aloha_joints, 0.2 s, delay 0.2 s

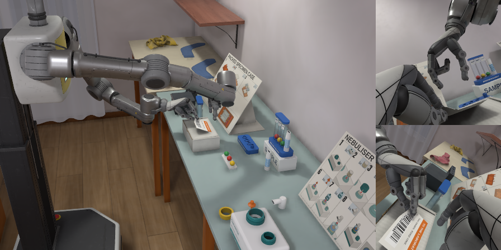R joints 85 18 -126 33 1 58 85, 740 11 141, -5 2 -100, -3 100 2, 33, tips 13 17 134, 16 85 135, 7 47 80, -11 43 71. L joints 17 23 -46 90 -58 -35 106, 671 60 98, 68 -32 -66, -72 -8 -69, 0, tips 18 -45 134, 18 -55 135, 7 -48 68, -11 -47 60. Torso joints 797. Base. Camera 410 -1562 965, 12 87 -48, 99 -14 0
[0.305, 0.401, -0.809, 1.564, -1.011, -0.605, 1.857, 0.00, 0.018, -0.045, 0.134, 0.018, -0.055, 0.135, 0.007, -0.048, 0.068, -0.011, -0.047, 0.060, 1.488, 0.321, -2.199, 0.581, 0.021, 1.016, 1.482, 0.31, 0.013, 0.017, 0.134, 0.016, 0.085, 0.135, 0.007, 0.047, 0.080, -0.011, 0.043, 0.071, 0.797, 0.000, 0.000, 0.000]

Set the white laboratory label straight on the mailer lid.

[0.323, 0.415, -0.852, 1.601, -0.858, -0.667, 1.734, 0.00, 0.018, -0.064, 0.126, 0.022, -0.035, 0.126, 0.007, -0.048, 0.068, -0.011, -0.047, 0.060, 1.489, 0.321, -2.198, 0.582, 0.021, 1.016, 1.482, 0.31, 0.013, 0.017, 0.134, 0.016, 0.085, 0.135, 0.006, 0.047, 0.079, -0.011, 0.043, 0.071, 0.797, 0.000, 0.000, 0.000]
